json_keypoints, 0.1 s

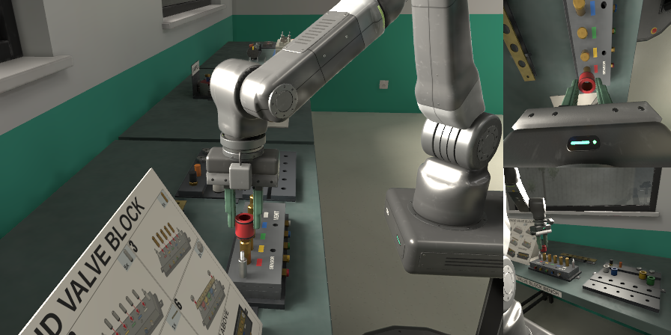R 488 275 950, 0 -1 -100, -100 2 0, 31. Base. Camera 413 902 1316, 9 -91 -40, -100 -9 -1
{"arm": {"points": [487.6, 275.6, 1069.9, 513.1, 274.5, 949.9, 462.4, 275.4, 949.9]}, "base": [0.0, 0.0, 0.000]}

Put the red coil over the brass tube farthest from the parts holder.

{"arm": {"points": [487.9, 275.5, 1063.0, 498.0, 275.3, 943.0, 477.6, 275.4, 943.0]}}
